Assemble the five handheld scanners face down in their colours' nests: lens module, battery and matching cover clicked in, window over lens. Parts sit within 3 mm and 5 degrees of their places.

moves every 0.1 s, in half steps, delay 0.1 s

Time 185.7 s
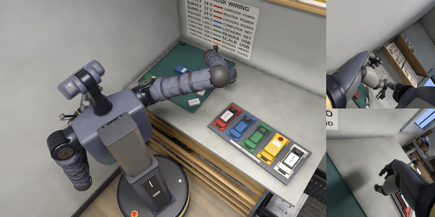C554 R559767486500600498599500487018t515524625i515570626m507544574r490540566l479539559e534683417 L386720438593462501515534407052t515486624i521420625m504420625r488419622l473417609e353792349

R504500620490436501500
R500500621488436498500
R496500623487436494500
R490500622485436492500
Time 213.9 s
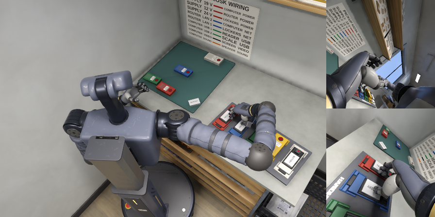C554 R562775418495600505431493572045t516517624i524577625m506577625r490540565l478540558e556701333 L442720432571462441451534420052t515486624i521420625m504420625r488419622l473417609e359792385

R500530498t500500501
R502536500t500500501
Rl500499501
R502536498
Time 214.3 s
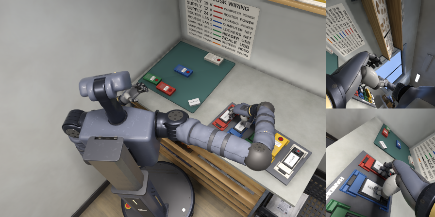C554 R562775418497600505431495572045t515517624i524577625m506577625r490540566l479540559e557700333 L441720431571462441451534420052t515486624i521420625m504420625r488419622l473417609e359792385

hold
hold
R502510500498500502500t500499502
R501486504494500497500t500498502i500501500m500501500
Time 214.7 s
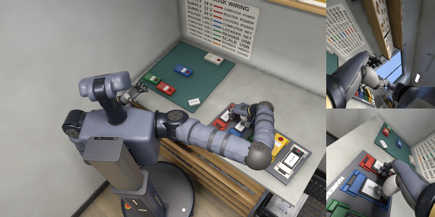C554 R562776418498600503431496572044t515517623i524577625m506577625r490540566l478539560e557700334 L441720431571462441451534420052t515486624i521420625m504420625r488419622l473417609e359792385

R501458520498502498500
R497440536500506500500t500499500
R495460560500510502500t500500499
R498488585502514502500
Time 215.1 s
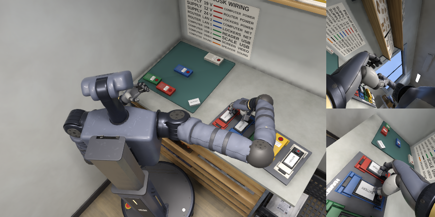C554 R562768422501600500432501573047t515515625i524578625m506577625r490540566l478539560e557698335 L442720432571462441451534420052t515486624i521420625m504420625r488419622l473417609e359792386

R497502605502518500500
R489502614500522500500
R471498615500522500500
R456498609500522498500
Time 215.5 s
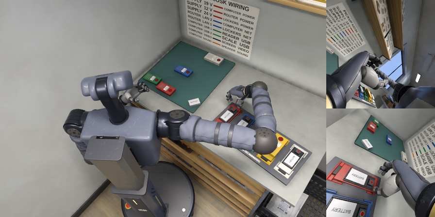C554 R561767443499600499442500582047t515516624i524578625m506578625r490540566l478539560e565701350 L442720432571462441451534420052t515486624i521420625m504420625r488419622l473417609e359792385

R432500591500522498500
R409500569502520498500
R393498541502520498500
R383498515502522500500
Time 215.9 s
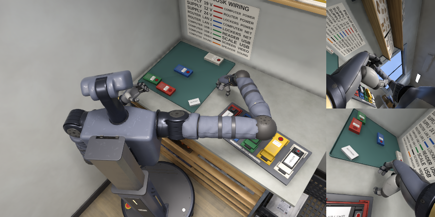C554 R544767464500600499458501591047t515516624i524578625m506578625r490540566l478539560e569708367 L442720432571462441451534420052t515486624i521420625m504420625r488419622l473417609e359792385

R381504496502522500500
R387512487500520500500
R401530483500518500500
R421542486500516500500
